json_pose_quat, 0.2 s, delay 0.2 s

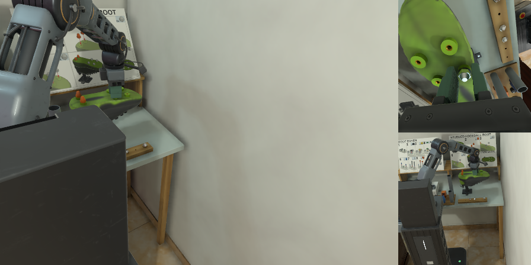R 391 -382 213, 0 0 -100, -96 29 0, 25. Base. Camera -442 12 689, 57 -60 -57, -65 -75 14
{"arm": {"position": [0.391, -0.382, 0.213], "rotation": [0.003, 0.597, -0.802, 0.000], "gripper": 0.025}, "base": [0.000, 0.000, 0.000]}

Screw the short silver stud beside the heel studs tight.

{"arm": {"position": [0.392, -0.382, 0.213], "rotation": [0.005, 0.892, -0.452, -0.001]}}
